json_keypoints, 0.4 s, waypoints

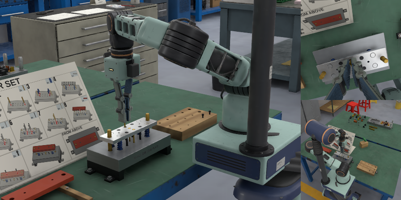R 335 181 967, 0 -1 -100, 0 -100 1, 6. Base. Camera -624 1220 1484, 60 -73 -32, -77 -63 -1
{"arm": {"points": [335.7, 181.7, 1086.7, 335.5, 193.8, 966.6, 335.4, 167.5, 966.8]}, "base": [0.0, 0.0, 0.000]}

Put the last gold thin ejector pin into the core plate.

{"arm": {"points": [335.2, 181.3, 1069.0, 335.4, 190.5, 948.9, 335.4, 170.0, 949.1]}, "base": [0.1, 0.2, 0.000]}
